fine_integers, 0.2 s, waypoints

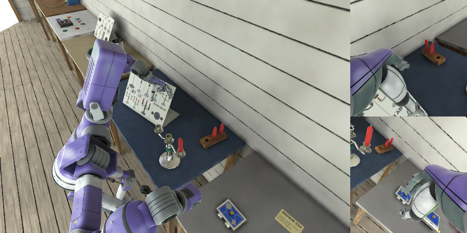R 381 -422 333, 1 0 -100, 82 57 0, 35, tips 14 22 124, 24 72 125, 6 72 125, -10 40 66. L 382 264 252, 4 -34 -94, -100 -9 -1, 96, tips 15 12 123, 23 -101 126, 6 -106 125, -10 -40 66. Base. Camera 299 -707 1035, 12 71 -70, 98 -17 -1
38083,-42195,33255,14551,27762,-17,3492,1448,2183,12426,2389,7176,12520,621,7176,12541,-969,4039,6577,38161,26353,25232,21299,-19517,3793,9600,1493,1185,12306,2327,-10135,12569,598,-10648,12536,-998,-3991,6581,0,0,0

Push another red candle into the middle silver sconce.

38055,-42062,33289,14544,27760,-52,3498,1462,2190,12428,2386,7181,12518,619,7181,12538,-976,4091,6539,38103,26444,25206,21296,-19511,3838,9600,1505,1121,12307,2368,-10550,12381,593,-10668,12533,-1003,-4052,6503,490,-1974,-633
